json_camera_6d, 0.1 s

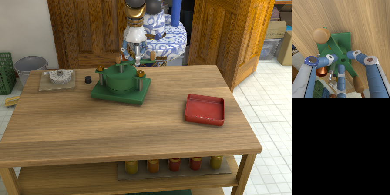R -44 -149 1170, -2 80 60, -75 38 -54, 22, tips 0 -17 144, 21 11 147, -14 8 145. Base. Camera 761, 2 -81 -59
{"arm": {"position": [-0.044, -0.149, 1.170], "rotation": [0.659, 0.462, -0.593, -0.752, 0.381, -0.538], "gripper": 0.022, "thumb": [0.000, -0.017, 0.144], "index": [0.021, 0.011, 0.147], "middle": [-0.014, 0.008, 0.145]}, "base": [0.000, 0.000, 0.000]}

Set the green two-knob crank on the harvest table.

{"arm": {"position": [-0.013, -0.098, 1.169], "rotation": [0.863, 0.312, -0.396, -0.504, 0.505, -0.701], "gripper": 0.007, "thumb": [0.001, -0.008, 0.140], "index": [-0.002, -0.002, 0.133], "middle": [0.001, 0.007, 0.138]}, "base": [0.000, 0.000, 0.000]}
